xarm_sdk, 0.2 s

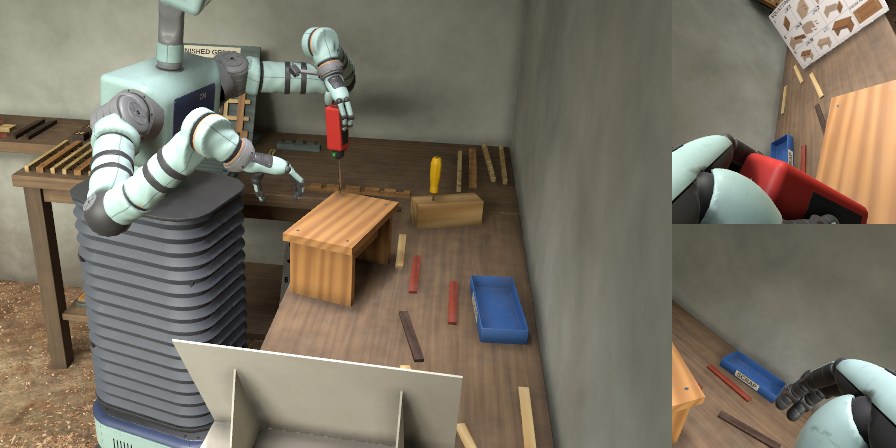R 513 -352 333, 1 37 -93, 91 39 16, 53, tips 13 7 105, 18 72 106, 4 72 105. L 459 82 348, 7 7 -100, -77 63 -1, 31, tips 30 -16 103, 15 -63 105, 3 -57 103. Base. Camera 1138 -1584 893, -35 84 -41, 92 39 2
right.set_servo_cartesian([512.9, -352.1, 332.9, 170.1, -19.3, 116.3])
right.set_gripper_position(556)
right.move_thumb(12.7, 6.8, 104.7)
right.move_index(17.8, 72.1, 105.8)
right.move_middle(3.6, 72.1, 105.2)
left.set_servo_cartesian([458.7, 82.2, 347.8, -179.5, 5.6, -129.4])
left.set_gripper_position(327)
left.move_thumb(29.6, -16.4, 103.2)
left.move_index(14.6, -62.7, 105.0)
left.move_middle(3.0, -57.4, 103.4)
base.move(0.0, 0.0, 0.0)

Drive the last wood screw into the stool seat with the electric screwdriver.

right.set_servo_cartesian([514.5, -351.8, 332.5, 170.3, -19.3, 116.3])
right.set_gripper_position(559)
right.move_thumb(12.4, 6.5, 104.5)
right.move_middle(3.9, 72.8, 105.4)
left.set_servo_cartesian([460.7, 83.0, 335.6, -180.0, 5.9, -129.8])
left.set_gripper_position(168)
left.move_thumb(18.1, -47.2, 93.6)
left.move_index(16.7, -40.8, 99.1)
left.move_middle(3.7, -51.7, 102.1)
